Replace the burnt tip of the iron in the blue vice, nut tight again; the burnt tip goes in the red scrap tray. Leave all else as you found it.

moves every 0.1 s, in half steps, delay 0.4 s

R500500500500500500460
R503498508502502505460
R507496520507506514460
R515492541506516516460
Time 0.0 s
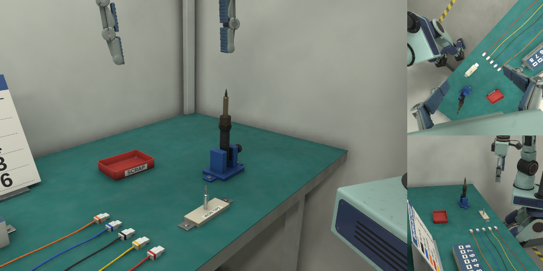C520 R490515374508600497405507469138e572439378

R524490567503528508460
R530492587501540503460
R533494597500548500460
R536496598500554500471
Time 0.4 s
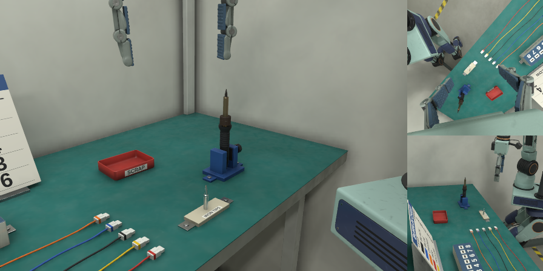C520 R492514379501600500403500475108e579438375

R534502597501560498500
R535508600501564498500
R534514597500562500500
R535518596502560501500
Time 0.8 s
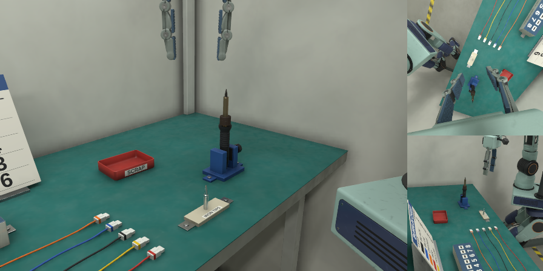C520 R498513396499600500400499504057e583437375

R534522593503556499500
R532530588501550498500
R528538582500540500500
R523536562502528501500
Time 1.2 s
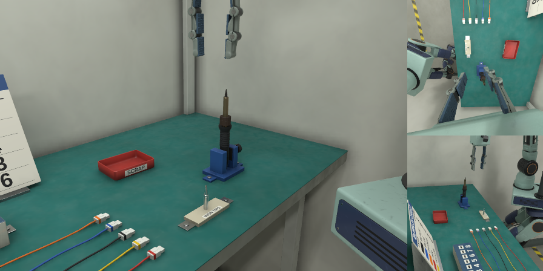C520 R505515418499600499413500550050e583437378

R514528539503516499500
R506516516503508499500
hold
hold
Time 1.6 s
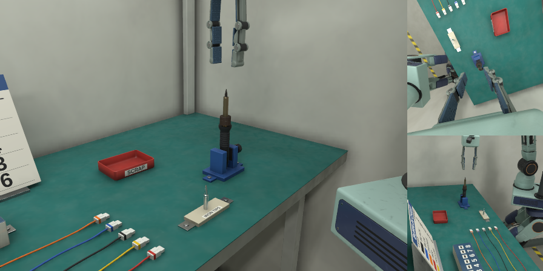C520 R511522437500600499436501577050e581438384

hold
hold
hold
R496510498500510500500
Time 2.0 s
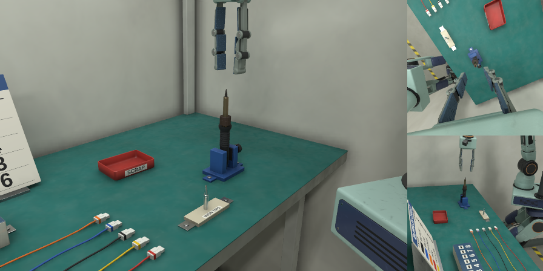C520 R513525440500600500440500580050e580439386

R494522498500526500500
R494538499500554500500
R494550499501578503500
R496554498501592503500
R498554499500600500500
